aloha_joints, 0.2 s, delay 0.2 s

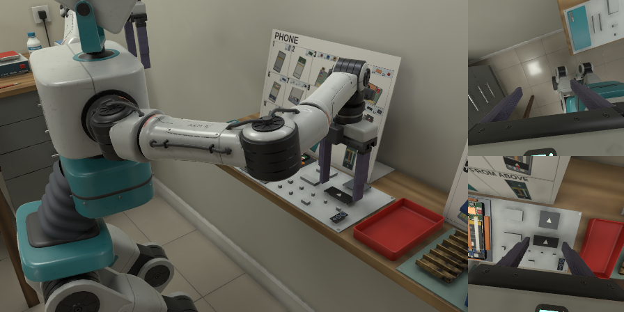R joints 100 59 -93 90 -85 95 -159, 489 -359 33, 0 0 -100, 17 -99 0, 86. L joints 150 69 -97 127 -41 114 -113, 235 281 218, 0 0 -100, 0 -100 0, 128. Torso joints 211. Base. Camera -88 -1009 569, 38 79 -47, 89 -45 -4
[2.609, 1.205, -1.699, 2.213, -0.724, 1.985, -1.970, 1.00, 1.743, 1.032, -1.622, 1.576, -1.481, 1.666, -2.767, 0.67, 0.211, 0.000, 0.000, 0.000]

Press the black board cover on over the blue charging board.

[2.609, 1.205, -1.699, 2.213, -0.724, 1.985, -1.970, 1.00, 1.727, 1.033, -1.626, 1.584, -1.490, 1.647, -2.761, 0.64, 0.211, 0.000, 0.000, 0.000]
